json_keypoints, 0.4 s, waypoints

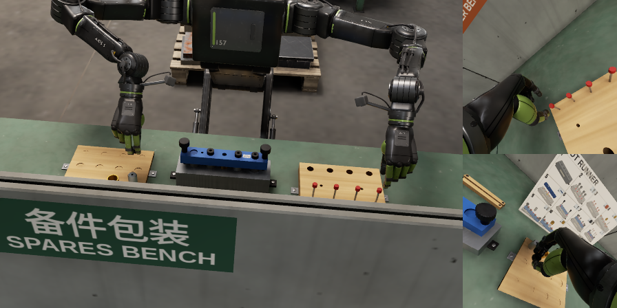R 504 -238 902, 1 -1 -100, 100 1 1, 13, tips 15 32 124, 24 59 126, 6 60 126, -10 42 57, -22 42 51. L 584 422 945, 1 0 -100, -100 -1 -1, 20, tips 15 -22 125, 15 -72 125, 6 -43 75, -10 -40 66, -22 -39 60. Base. Camera 1545 74 1869, -73 -3 -68, -8 100 4
{"right": {"points": [503.7, -237.5, 1022.2, 487.8, -238.3, 902.1, 520.7, -238.0, 902.3], "thumb": [15.3, 31.6, 124.1], "index": [23.5, 59.3, 125.7], "middle": [5.9, 59.7, 126.2], "ring": [-10.3, 41.7, 56.9], "little": [-21.8, 41.5, 51.2]}, "left": {"points": [582.5, 421.4, 1065.4, 563.6, 421.6, 945.2, 603.6, 421.8, 945.5], "thumb": [15.3, -22.4, 124.6], "index": [15.4, -71.5, 125.3], "middle": [6.0, -43.2, 74.5], "ring": [-9.7, -40.0, 66.4], "little": [-21.6, -38.8, 59.8]}, "base": [0.0, 0.0, 0.000]}

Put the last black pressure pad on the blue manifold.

{"right": {"points": [504.5, -217.7, 1081.3, 494.8, -218.6, 961.3, 514.7, -218.3, 961.3], "thumb": [16.1, 40.8, 122.4], "index": [23.0, 56.3, 124.5], "middle": [5.7, 54.2, 124.1], "ring": [-10.6, 41.9, 56.7], "little": [-21.3, 40.8, 51.6]}, "left": {"points": [582.9, 421.1, 1064.9, 563.8, 421.4, 944.7, 604.2, 421.6, 945.1], "thumb": [15.4, -22.2, 124.6], "index": [14.6, -72.0, 125.5], "middle": [5.9, -43.2, 74.6], "ring": [-9.8, -40.3, 65.6], "little": [-20.9, -38.8, 59.6]}}
